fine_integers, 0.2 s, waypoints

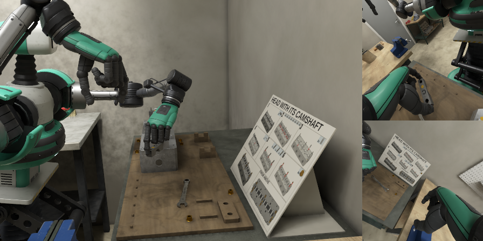R 348 -347 1215, 0 0 -100, 100 1 0, 30, tips 15 16 125, 15 78 126, 6 44 74, -10 40 66, -22 39 59. L 428 -40 997, -15 7 -99, 46 89 -1, 49, tips 15 -3 125, 15 -88 125, 6 -45 62, -10 -42 56, -22 -42 51. Base. Camera 466 -1036 1341, 5 97 -26, 100 -6 -5
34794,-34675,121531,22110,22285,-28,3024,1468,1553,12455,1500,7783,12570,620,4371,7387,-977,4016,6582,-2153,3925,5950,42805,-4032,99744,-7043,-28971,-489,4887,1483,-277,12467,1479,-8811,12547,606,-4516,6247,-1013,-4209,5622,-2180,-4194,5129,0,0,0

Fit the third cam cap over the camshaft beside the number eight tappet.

34795,-34666,121574,22135,22215,-1,3038,1473,1559,12456,1501,7782,12568,613,4396,7412,-978,4018,6596,-2137,3925,5953,43290,5772,103614,-18612,-23552,-1671,3309,1554,-2019,12460,1590,-7148,12555,608,-4434,6304,-965,-4087,5745,-2100,-4066,5257,-3,20,0
